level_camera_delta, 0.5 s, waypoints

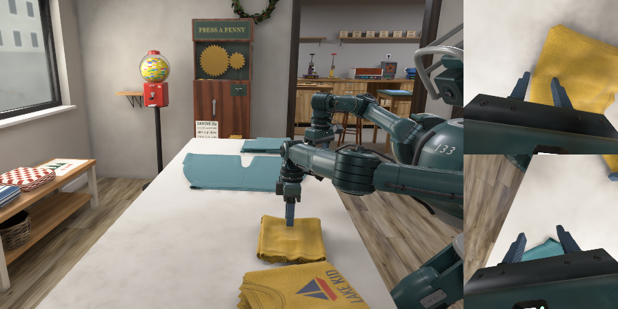R 301 352 1155, -1 100 0, -77 0 -64, 62. L 176 468 950, -1 100 -4, -9 -5 -99, 43. Base. Camera 1296, 0 27 96, 100 0 0

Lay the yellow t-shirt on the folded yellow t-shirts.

R500500500500499500500 L500514500500500500500 B500500500
